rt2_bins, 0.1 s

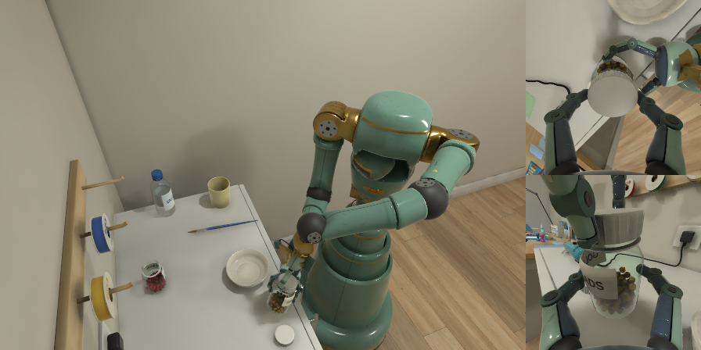R 507 -132 66, 98 8 17, 5 -98 18, 47, tips 0 -30 96, 0 28 96. L 496 -123 112, 26 -16 -95, -93 22 -29, 43, tips 0 27 96, 0 -28 97. Camera 932 6 842, -69 -31 -66, -42 91 1

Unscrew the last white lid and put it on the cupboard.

0 128 128 128 128 128 128 156 128 128 128 128 128 128 128 128 128 128 128 128 178 128 120 121 128 137 116
